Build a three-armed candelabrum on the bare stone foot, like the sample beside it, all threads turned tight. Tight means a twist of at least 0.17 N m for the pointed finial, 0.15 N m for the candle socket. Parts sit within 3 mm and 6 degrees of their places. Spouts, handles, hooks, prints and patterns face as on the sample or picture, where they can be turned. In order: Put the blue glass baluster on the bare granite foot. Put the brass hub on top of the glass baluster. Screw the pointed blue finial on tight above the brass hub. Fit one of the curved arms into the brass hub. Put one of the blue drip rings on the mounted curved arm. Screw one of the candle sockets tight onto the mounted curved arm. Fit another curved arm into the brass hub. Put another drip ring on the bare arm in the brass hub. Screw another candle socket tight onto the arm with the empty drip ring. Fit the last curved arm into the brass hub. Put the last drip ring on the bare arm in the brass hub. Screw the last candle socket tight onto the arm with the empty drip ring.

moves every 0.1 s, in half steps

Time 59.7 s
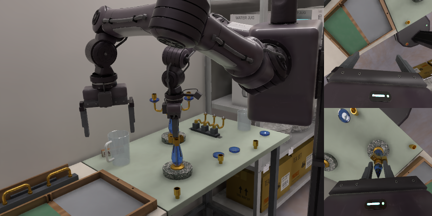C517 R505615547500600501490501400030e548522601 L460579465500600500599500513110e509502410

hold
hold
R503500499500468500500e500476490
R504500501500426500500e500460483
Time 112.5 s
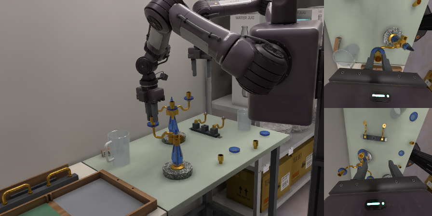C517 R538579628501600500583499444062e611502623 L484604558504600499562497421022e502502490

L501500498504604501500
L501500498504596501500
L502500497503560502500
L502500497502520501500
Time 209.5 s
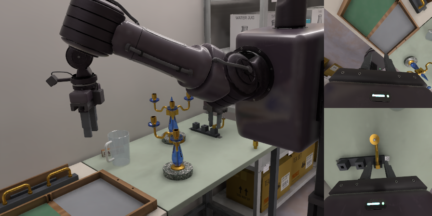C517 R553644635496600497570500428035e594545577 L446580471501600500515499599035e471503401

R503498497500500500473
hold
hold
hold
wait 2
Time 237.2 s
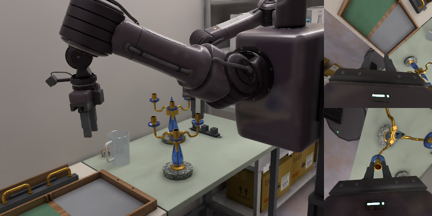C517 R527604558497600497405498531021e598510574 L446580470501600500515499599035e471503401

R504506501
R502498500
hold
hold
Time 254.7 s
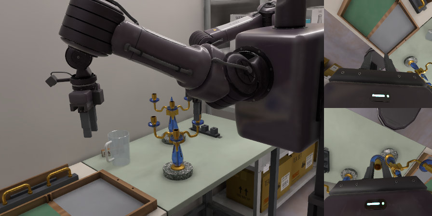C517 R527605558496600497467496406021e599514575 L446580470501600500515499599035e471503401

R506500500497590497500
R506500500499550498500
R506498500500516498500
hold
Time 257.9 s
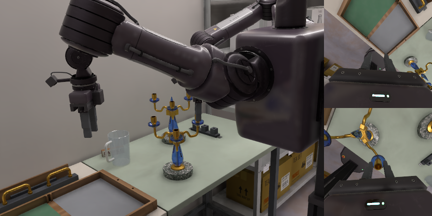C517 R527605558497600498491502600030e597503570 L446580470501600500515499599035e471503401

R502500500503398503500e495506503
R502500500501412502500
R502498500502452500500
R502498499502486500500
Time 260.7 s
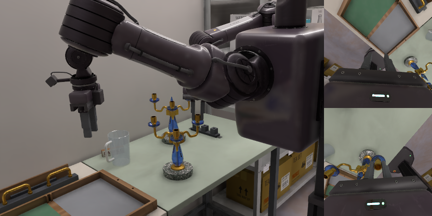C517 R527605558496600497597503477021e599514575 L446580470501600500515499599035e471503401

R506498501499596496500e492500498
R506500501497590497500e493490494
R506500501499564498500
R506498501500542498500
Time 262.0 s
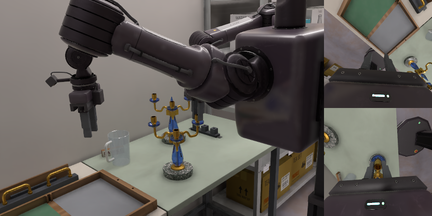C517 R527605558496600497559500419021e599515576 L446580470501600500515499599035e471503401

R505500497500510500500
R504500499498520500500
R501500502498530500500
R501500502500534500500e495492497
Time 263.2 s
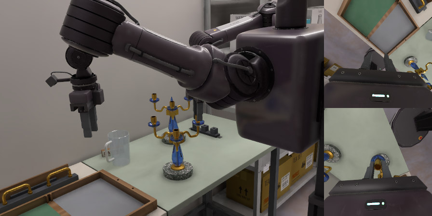C517 R527605557497600497529498404021e599514575 L446580470501600501515499599035e471503401

R501500502500528500500
R501500502500520502500
R501500504501510502500
hold
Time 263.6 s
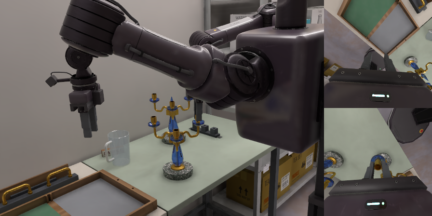C517 R527605557496600496517497401021e599515576 L446580470501600501515499599035e471503401

hold
R501500504502502500514
hold
hold
R503500503
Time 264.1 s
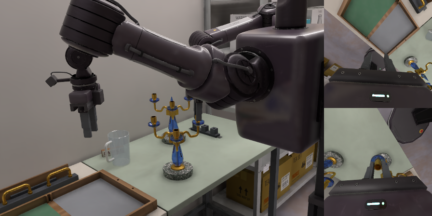C517 R527605557497600496517497401021e599515576 L446580470501600501515499599035e471503401

hold
hold
R502498499
hold
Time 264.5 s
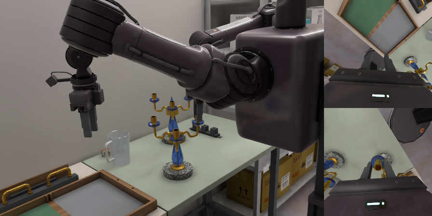C517 R527605558496600497516498401035e599515576 L446580471501600500515499599035e471503401

hold
hold
hold
R502482500e501486496
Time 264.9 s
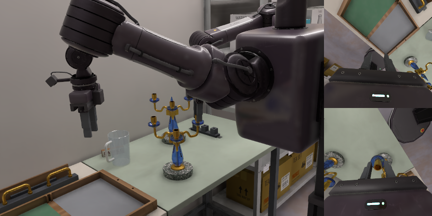C517 R527605558496600497516498401035e599515576 L446580470501600500515499599035e471503401

R504464501e502468490
R504452499e505460487
R507450496e508462485
R518448486e513458483
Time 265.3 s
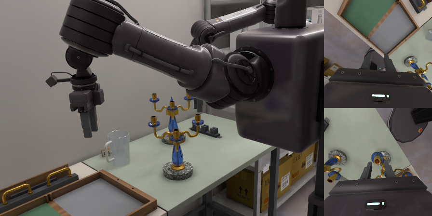C517 R528594557496600497516498401035e601507573 L446580470501600500515499599035e471503401

R531446475503500497500e519456482
R542440465e524452477
R545436460503500497500e532446471
R542442463e529446466
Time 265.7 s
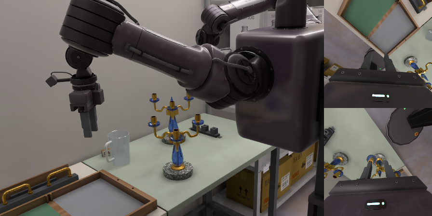C517 R536581549498600500516500401035e608496568 L446580470501600500515499599035e471503401

R534454469501500496500e523458473
R524468479e512478484
R516482487
R509492496
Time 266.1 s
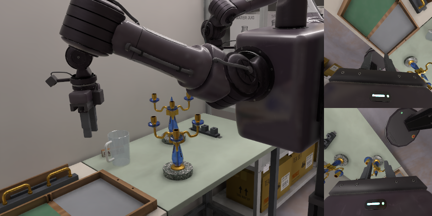C517 R541575545500600500516500401035e612490564 L446580470501600500515499599035e471503401

R504496499
hold
hold
hold
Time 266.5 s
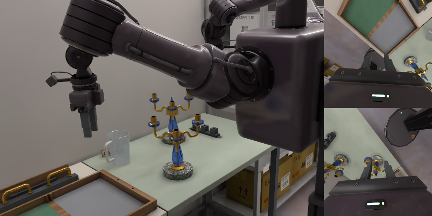C517 R541575545500600500516500401035e613490564 L446580470501600500515499599035e471503401

hold
hold
hold
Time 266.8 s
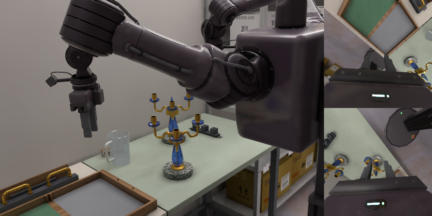C517 R541575545500600500516500401035e613490564 L446580470501600500515499599035e471503401

hold
hold
hold
hold
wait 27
done
